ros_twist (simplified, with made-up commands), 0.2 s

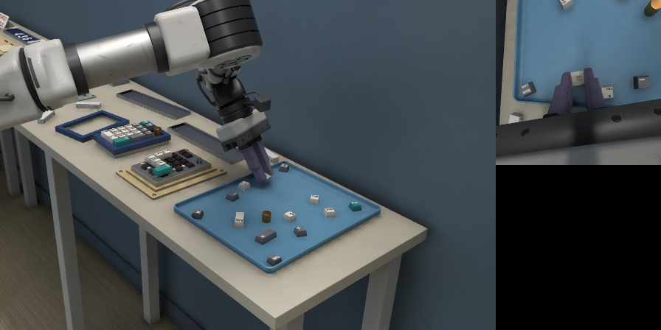R 778 133 31, 25 -45 -86, -87 -49 0, 17. Base. Camera 225 -798 593, 43 78 -45, 88 -47 3

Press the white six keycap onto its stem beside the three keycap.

twist: {linear: {x: 0.019, y: -0.015, z: 0.006}, angular: {x: 1.32, y: 0.76, z: -0.02}}
gripper: {position: 0.012}
cmd_vel: {linear: {x: 0.000, y: 0.000}, angular: {z: 0.00}}
